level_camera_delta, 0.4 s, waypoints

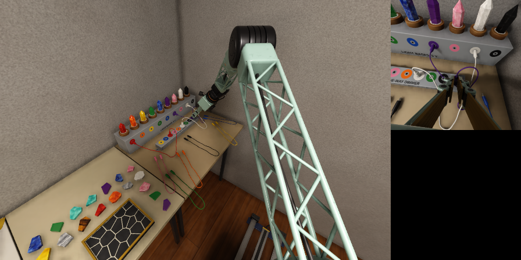R -4 706 1031, -46 81 35, 60 0 80, 10. Base. Head -2 40. Camera 775, 0 64 77, 100 0 0

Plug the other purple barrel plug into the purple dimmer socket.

R499517500499500499490 B500500500
